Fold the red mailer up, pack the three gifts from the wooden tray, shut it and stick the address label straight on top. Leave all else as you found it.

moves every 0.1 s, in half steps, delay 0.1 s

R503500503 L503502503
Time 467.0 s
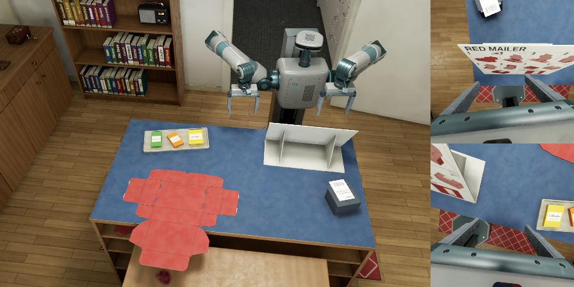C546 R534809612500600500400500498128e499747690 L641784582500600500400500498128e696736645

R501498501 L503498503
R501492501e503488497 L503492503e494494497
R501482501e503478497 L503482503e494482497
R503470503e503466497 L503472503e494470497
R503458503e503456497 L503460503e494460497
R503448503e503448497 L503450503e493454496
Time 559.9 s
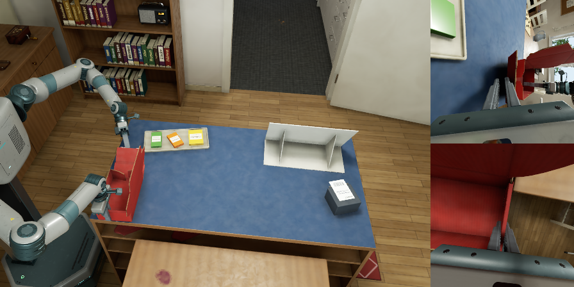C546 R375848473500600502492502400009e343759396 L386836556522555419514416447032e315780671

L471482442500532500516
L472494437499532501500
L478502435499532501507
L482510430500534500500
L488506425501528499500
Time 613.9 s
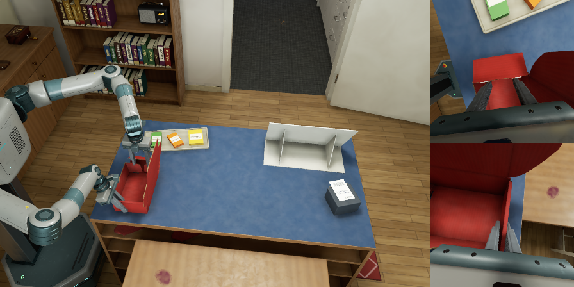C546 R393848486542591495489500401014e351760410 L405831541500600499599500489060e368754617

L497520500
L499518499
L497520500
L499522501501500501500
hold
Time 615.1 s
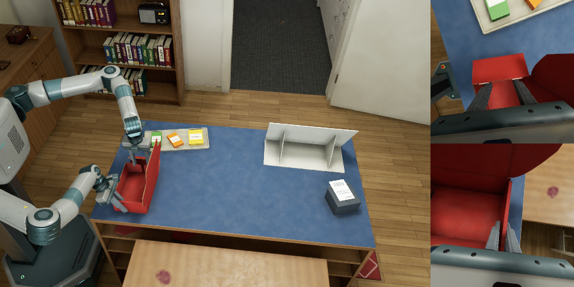C546 R393848486542591495489500401014e351760410 L405833541501600500599499489059e368755617

R501500499
hold
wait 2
L499520501500500503493
hold
hold
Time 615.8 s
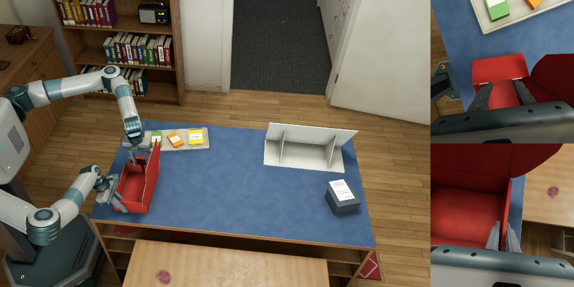C546 R393848486542591495489500401014e351760410 L405834541501600500599499489050e368755617

hold
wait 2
R507496499499500496500
R523488497499500484500
R541484496498500472500
R555482494496500462500
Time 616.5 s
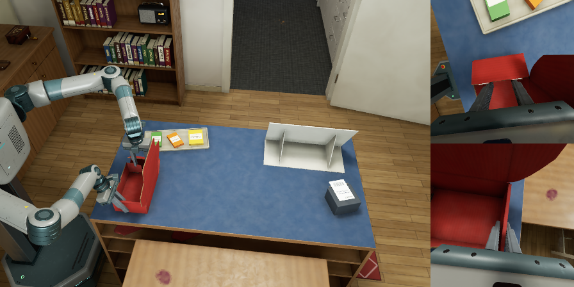C546 R396847485546588495489500401014e351760410 L405834541501600500599499489051e368755617

R562484492493502456500
R564484494493502453500
R559486495495500455500
R551490498495500458500
R540492498496500465500
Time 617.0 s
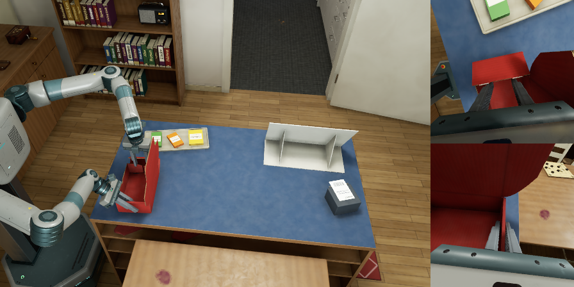C546 R408844484571570492489500401015e351764411 L406834541501600500599499489051e368756617

hold
hold
hold
hold
hold
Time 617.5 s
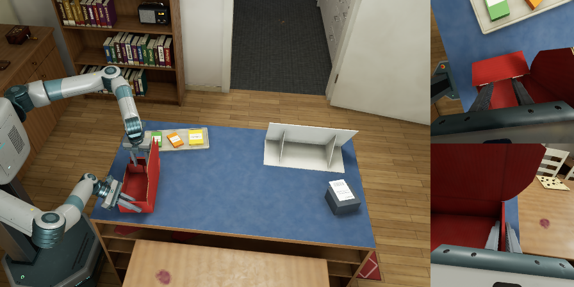C546 R412843484579560492490501400015e351768412 L406834541501600500599499489052e368756617

R503498503499498499511 L496520501
R503498506499492499500 L499524501
R504498510499488501500
R508498509499488501500e499484493 L499524501
R518502507
R531504503500496500500
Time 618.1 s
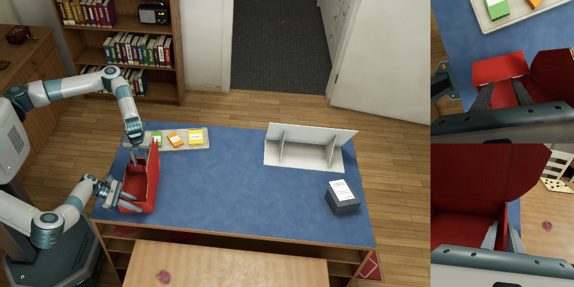C546 R413843485580560498497500400026e351766411 L406834541501600500599499489051e368756617

R538508502
R538508499
R527506499
hold
hold
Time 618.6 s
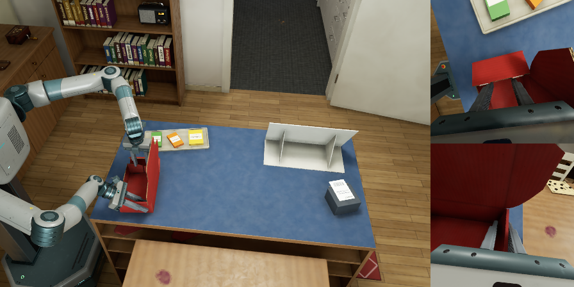C546 R419844485580560498498500400026e352766412 L406834541500600500599500489051e368756617

hold
R500502497500500500495 L499524501
R500504494500500500487
R500506492
R500506494500500500496
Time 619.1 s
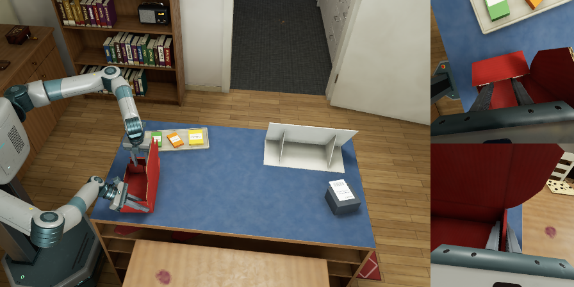C546 R420845485580560499498500400014e351766411 L406834541501600501599499489050e368756617

R500506494499500499500
R500508500e503500506
R499508504500500494500e518462533
R499508504502500490500e535416570
R496508513500500489500e548370629
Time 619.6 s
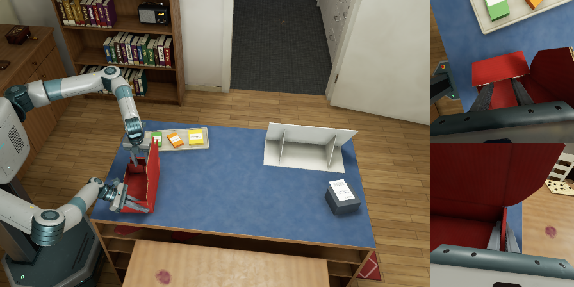C546 R419846484581558499498500400010e352765412 L406834541501600501599499489050e368756617

R499504504499500487500e545352672
R500500500497502489500e529388647
R500500497
R500500497499502490500
hold
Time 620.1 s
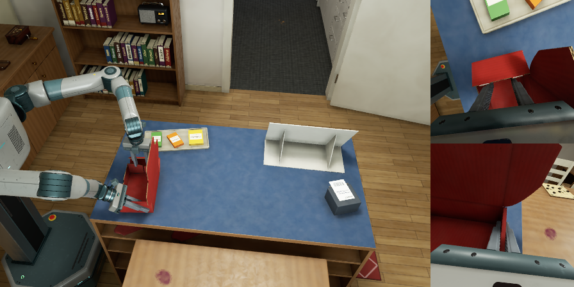C546 R420846484583555498498500400010e359739437 L406834541501600500599499489050e368756616

hold
hold
R500502500499502501500
R499500501498502510500e497494491
R500496503498502516500
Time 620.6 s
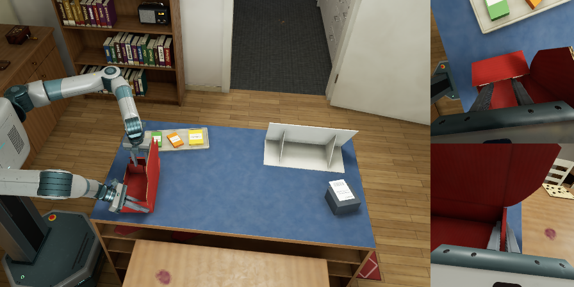C546 R419846484582557498498499400010e359738437 L406834541501600500599499489050e368756617

R501492504500502517510e493482482
R501490507501502513500e495490483
R501492507e497504483
R501494504500500503500e499506487
Re500506494
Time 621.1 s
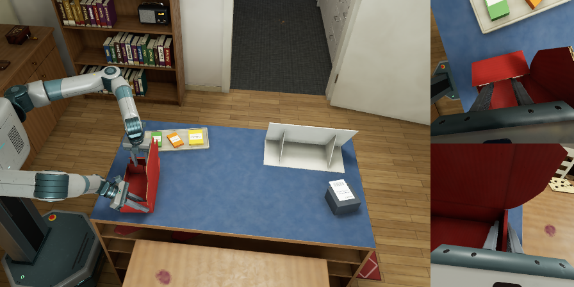C546 R420844485577563497497500400020e358736434 L406834541501600500599499489050e368756617

hold
hold
R489500506501500510520e497498491
R480498511500500520526e495494483
R472496511500500528500e492490477
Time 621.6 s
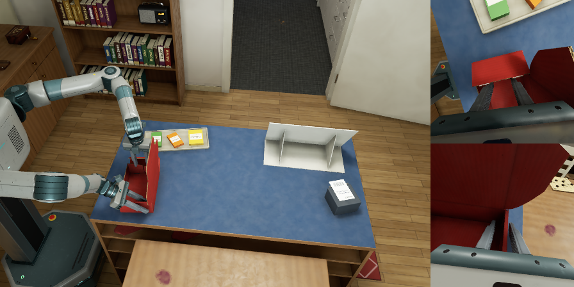C546 R418844486574567497497499400046e357736432 L406834541501600500599499489050e368756617

R470496510500500531500e490490473
R477498505501500524500
hold
R496500501
hold
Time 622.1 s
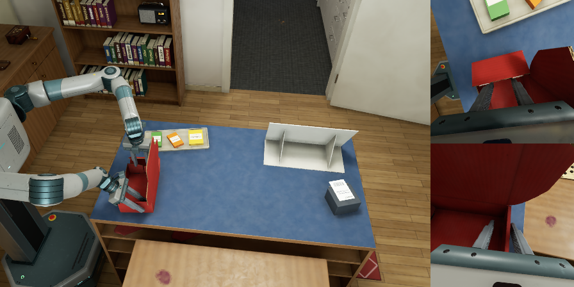C546 R414844487564577498497499400046e356734429 L406834541501600500599499489050e368756617

hold
R484480496500500517500e490484479
R469460491500500534493e481468460
R458440488501500550500e474464447
R452436491502500559495e477484447
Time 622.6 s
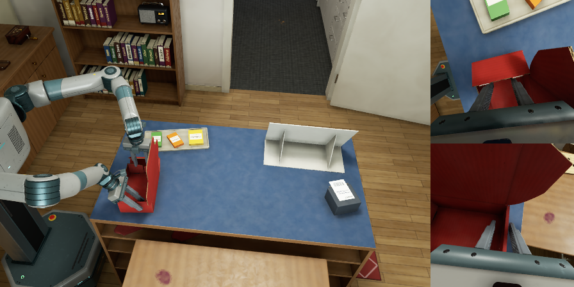C546 R410838486551586497497498400039e353730423 L406834541501600500599499489050e368756617

R455438494501500566500e486500463
R459446495502500574487
R467462498503500569500
R477480503504500561479
R487496504504498541500
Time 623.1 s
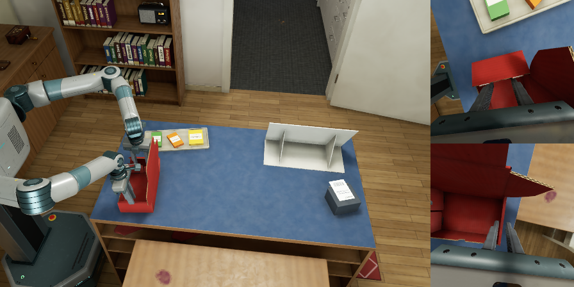C546 R403828484510600498497498400006e352730419 L406834541501600500599499489050e368756617

R493506504
R497516500500500508500
R499526499
R500530500
R501530501
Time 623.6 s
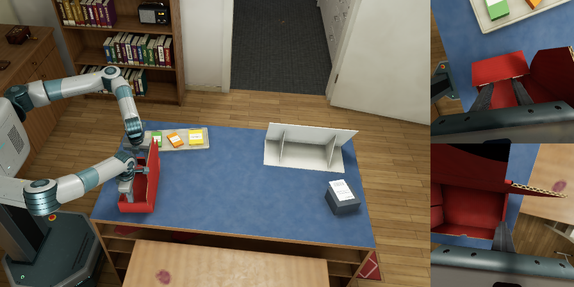C546 R401831485495600499498499400000e354736423 L406834541501600500599499489050e368756617

R501524501
R501524499
R501526499
hold
hold
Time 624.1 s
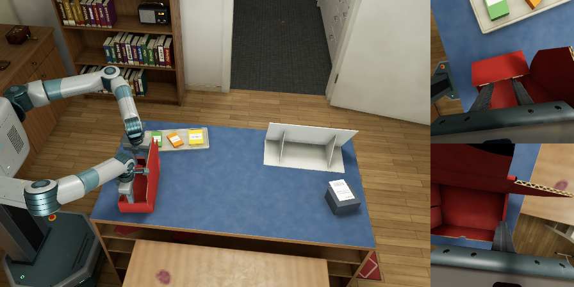C546 R401832485496600499498499400000e355737423 L406834541501600500599499489050e368756617

L497520503500502503500
L496498499500506503500
L493472496499514501508
L482444496490542501500
L472422500480570497510
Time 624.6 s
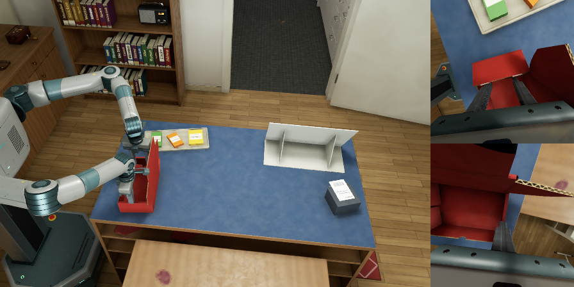C546 R402832485496600499498499400000e354737423 L405832541500600500599500484058e368756617

L469428514468592493500
L471446528459602487510
L481466541454600481500
L490480549451592475500e418540619
L498490552448584473510
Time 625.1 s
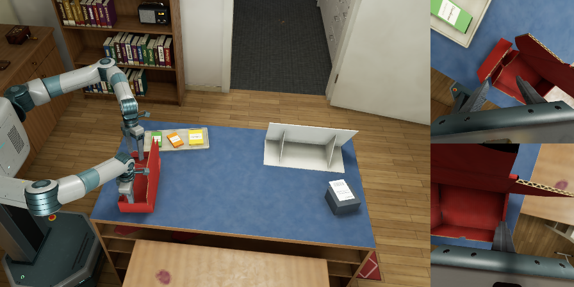C546 R402832485496600499498499400000e354737423 L399820546501596473566480428078e359755635

L502502551447574468500
L507516547447564465500
L509528544447556463504
L511542534442546467500
L514556523435534471500
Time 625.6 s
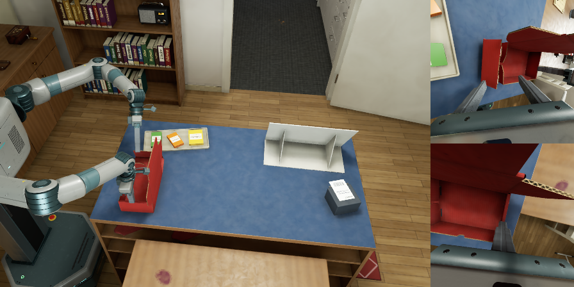C546 R402832485496600499498499400000e354737423 L400822556499579438516439422093e341768655

L514554511445520478500
L511536506465508487500
hold
hold
hold
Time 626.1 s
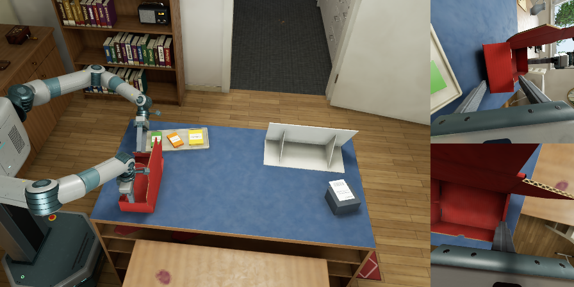C546 R402832485496600499498499400000e354737423 L402830559498557418499418443093e332782660

hold
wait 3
L500500494
hold
hold
hold
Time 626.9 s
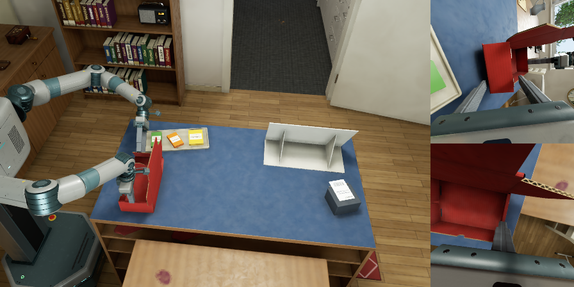C546 R402832485496600499498499400000e354737423 L402830558498557418499418443093e332782659

L500502497500500500516
L509510489500506500500
L516520476500510500500
L515518449500510500500
L506508429500506500490e539510462
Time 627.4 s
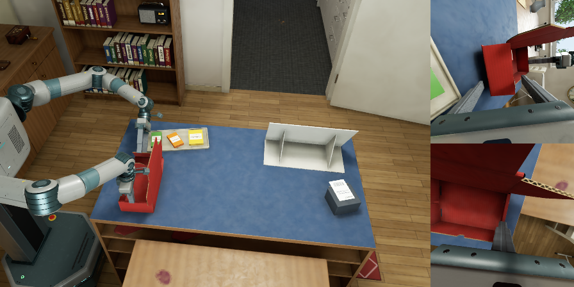C546 R402832485496600499498499400000e354737423 L404833555495557418497418443109e336784655

L498494424e534500469
L497488433501500499500
L499492450506500500500
L502500465511500500477
L503512475527500499500
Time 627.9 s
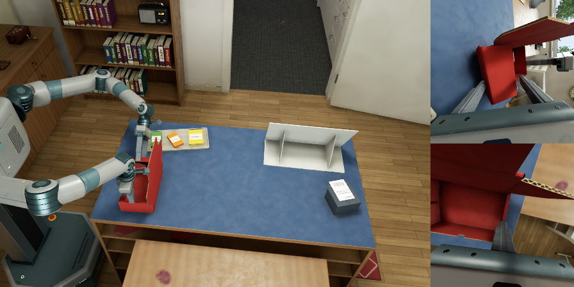C546 R402832485496600499498499400000e354737423 L404832543494559420496419441076e342783650

L502518482545500498486
L500520486559500495500
L499518487568500495500
L500518492571500495500
L500518494571500495493
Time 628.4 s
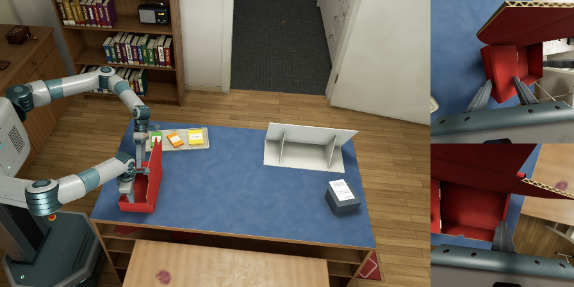C546 R402832485496600499498499400000e354737423 L404836540496586450494449414062e354771640

L501520499569500494500e572438399
L503522503567500491494e563446399
L507528504558496477495e548458417
L513532507547496460494e530474442
L523532509529496444494e512490478
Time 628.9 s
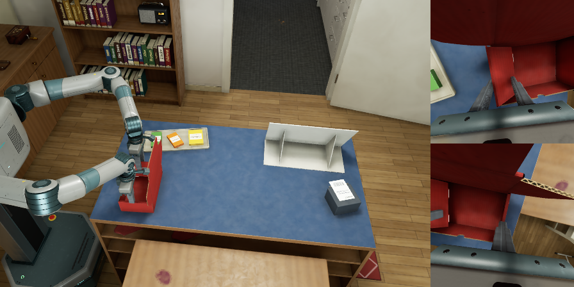C546 R402832485496600500498499400000e355737423 L404840540505599489493490401049e365761624

L534526509511498436493e496512507
L545518506499498434500
L554508503495500432495
L558500499495500432500
L559494498497500433500
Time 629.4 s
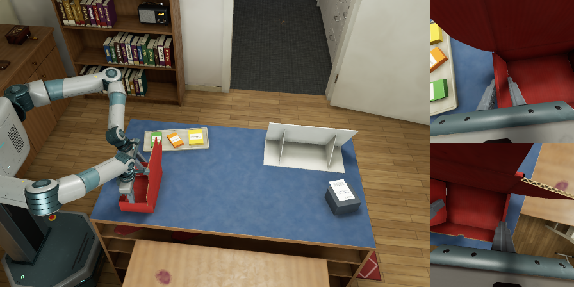C546 R402832485497600500498499400000e355736423 L414845542554584496493500400031e364765624

L555494496495500438500
L545496495496502445500e499540493
L530498496496502462500e502522490
Le504504490
hold
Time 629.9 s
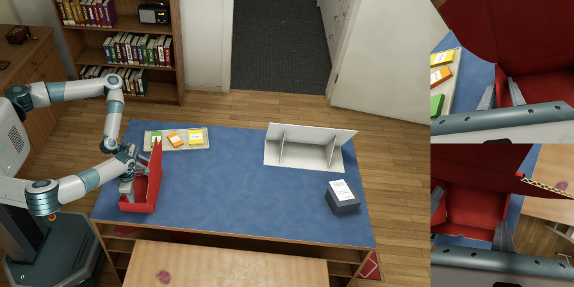C546 R402832485496600500498499400000e354737423 L422844541579561494492499400031e364773624

hold
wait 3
L501500501
L503500503501498499500
hold
hold
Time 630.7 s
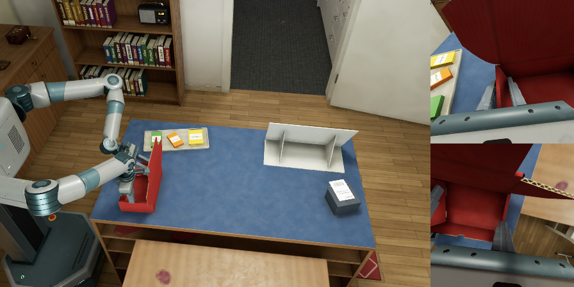C546 R402832485497600500498499400000e354737423 L423844541580560494493499400031e364773624

hold
L503502500501500501493e503492497
L501506496500502500483e510478485
L492514469497504500500e533434445
L484520455494506500497e552384399
L486516469497504500500e555336356
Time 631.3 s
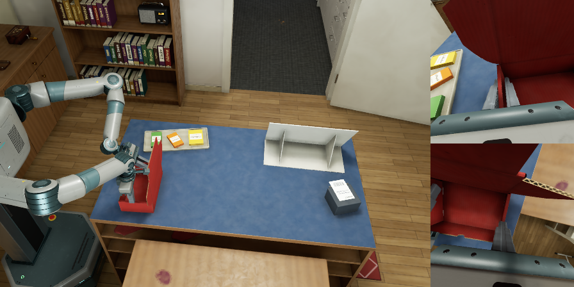C546 R402832485497600499498498400000e354737423 L423845541581559494493499400015e368763617

L500504506501500499494e539322353
L511496526e518368387
hold
L508502520
R494520500500498500500 L504508516500496500500
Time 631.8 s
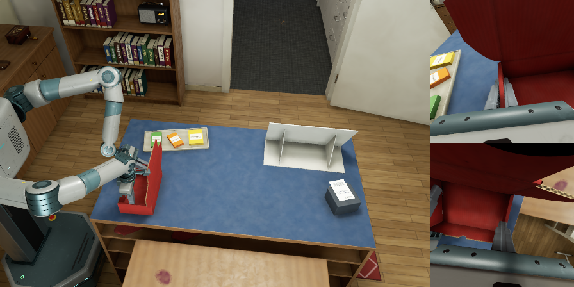C546 R402833484496600499497499400000e355737423 L423845540581558494492500400011e373740597

L503514514
L501516510
L501520510501498501500
L503522511
L503520511
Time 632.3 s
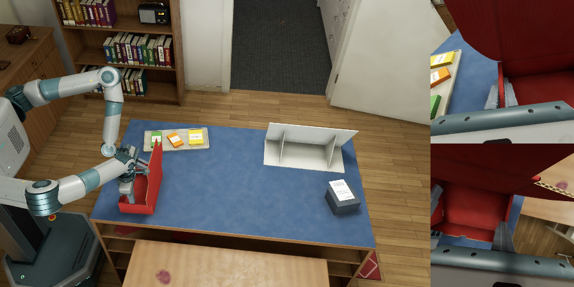C546 R402833485497600499498499400000e355737423 L423847541581558493492500400010e373740597

L503518511503496500500
hold
L504512513
L504502513501496496500
L504492513501498496506
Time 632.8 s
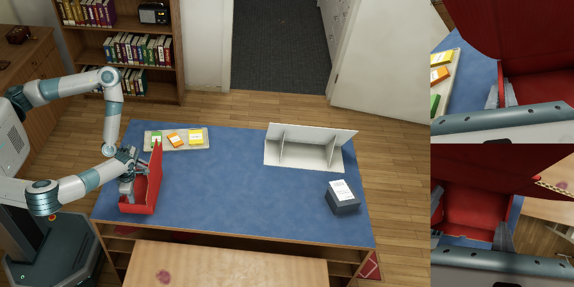C546 R402833485497600499498499400000e355737423 L423847541580559494492500400010e373740596

L504484510500498500500
L501480504500500506507e493486521
L501482501500500508500e493488524
L499488496501500510500e494494523
Le497498511
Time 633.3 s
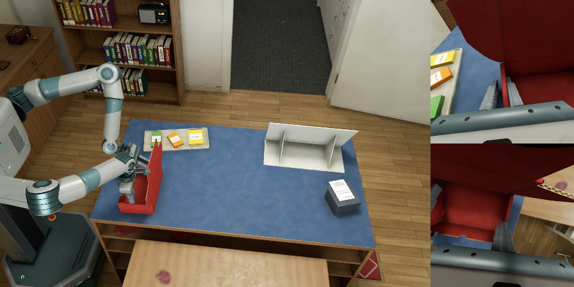C546 R402833485496600499498499400000e355737423 L424845542578562494493500400024e372737599

L499498496500500503500
hold
L499498499
hold
hold
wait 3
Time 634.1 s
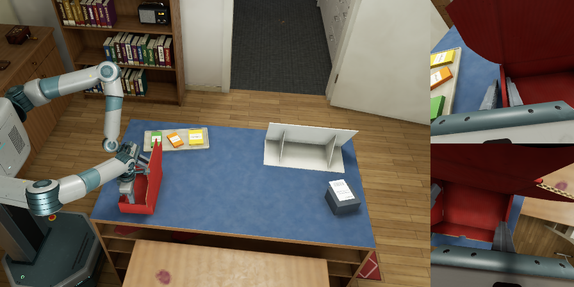C546 R402833485497600499498499400000e355737423 L423844541577564494493500400024e371737601

hold
R501508496501508499500e501502501 L501500496500502497496
R507496496501514493500 L503502492499504493489e503528511
R509490492 L502502490499504490500e503542517
R504490484501508496500 L500502492500502489497
R500494489 L497502491500500489500e509510475
R497502491 L496502496e509480444
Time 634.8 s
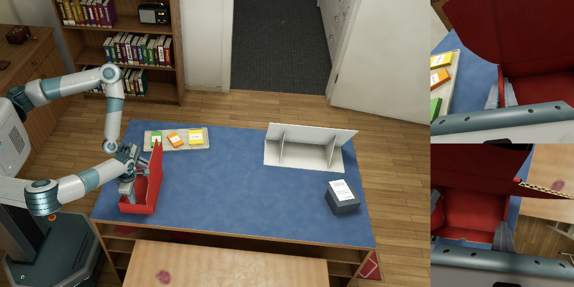C546 R404832484499600500492500400000e353734421 L424845540580560493491500400010e372742602

R497510494 Le508474445
R497516497 L499502499
R499512499 L499508501
L500512500
L500518500
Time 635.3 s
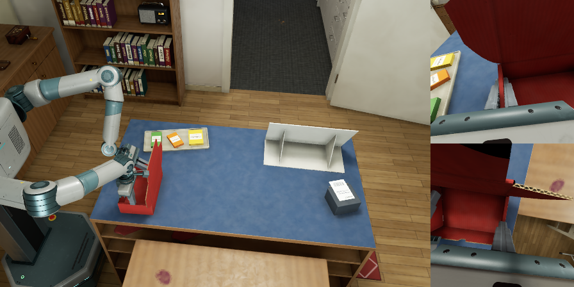C546 R404832483500600500491500400000e354735421 L424845540581558493491500400010e373739596

L500518500501498501500
L500518500
L500518500
hold
hold
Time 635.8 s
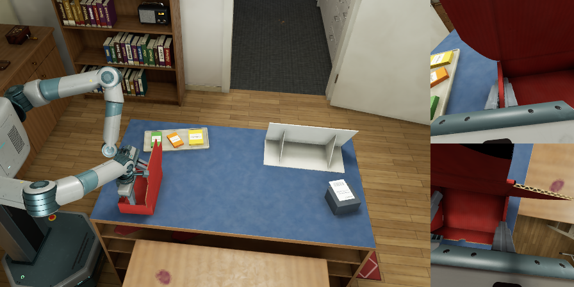C546 R404832483500600500491500400000e354735421 L424847540580559494492500400010e373740595

hold
hold
L503500500500500494506
L500492500499502496520e498512516
L496484499501502501500e495500524
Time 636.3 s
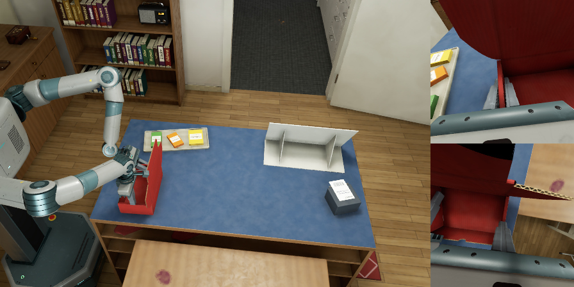C546 R404832483500600500491500400000e354735421 L423848540579561493492500400016e373739595

L490478496501500510514e493486527
L480476491501500521500e490472521
L472482488501500530500e488468522
L476488490501500524500e491480517
L485494493
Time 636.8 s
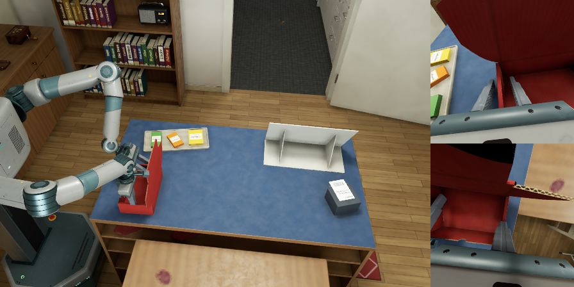C546 R404832483499600500491500400000e354735421 L420844538571570494491500400044e371734601

hold
hold
hold
L484480504503500520500e488474520
L467458510505500540495e477450536
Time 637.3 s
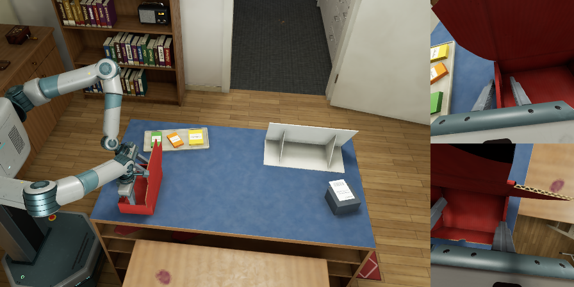C546 R404832483499600500491500400000e354735421 L419844538568573494491500400044e370733602

L457438511505500554500e470440546
L452434511504500558500e471454548
L457440508503500564495e480484545
L463446508503500569500e493512530
L470460504503500569487
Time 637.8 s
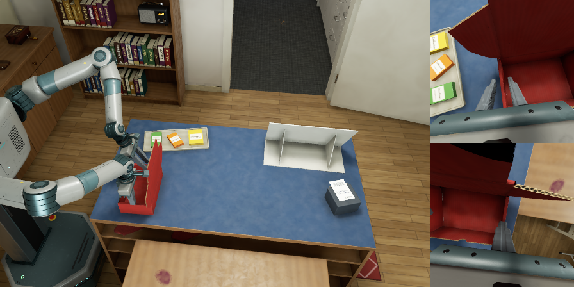C546 R404832483500600500491500400000e354735421 L411832541535594498492501400034e365725612

L479476498502502559500
L487492496501502544479
L493504496501500524500
L496514499
L497522500
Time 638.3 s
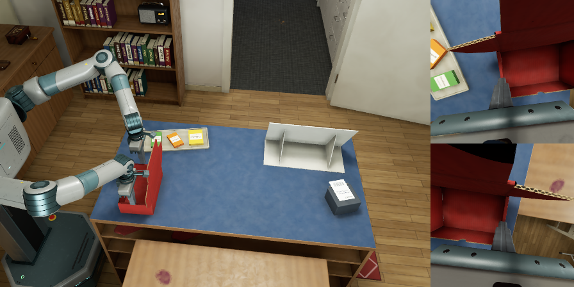C546 R404832483499600500491500400000e354735421 L408829541501600500491500400000e367730610

L499528501501500501500
L500528500
L501524499
L500524500
L500526500
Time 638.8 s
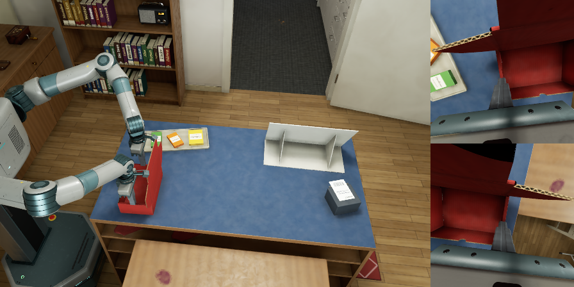C546 R404832483500600500491500400000e354735421 L407832541500600500491500400000e368732609

L500526500500500500500
hold
hold
hold
hold
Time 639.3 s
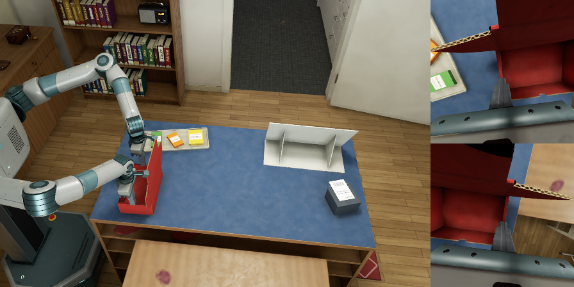C546 R404832483500600500491500400000e354736421 L407832541500600500491500400000e368733609

R494482497 L499488504
R492450491499502501500 L496452516e487470515
R490416473500510500500 L494422548e471454545
R486394452500524500513 L492408586e457452576
R481402423500548500500 L496436622499500496500e449476597
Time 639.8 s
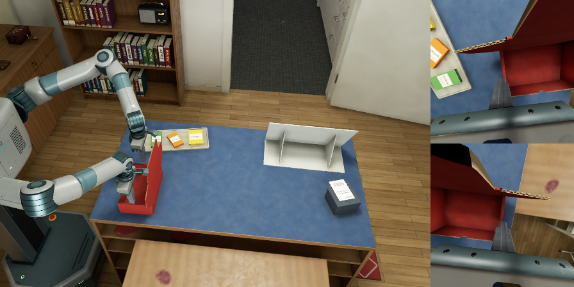C546 R404824480499600500488500401000e352731419 L408825545500600500491500400000e366729612

R486420402500568500528 L511472640499498493500
R491442388500582500500e451462433 L542504641499496484500
R496452381500586500522e450466434 L572518631500492475519
R494456377499588501500e447468437 L599524610502490467500
R490456378499586501513 L615524592500488463540
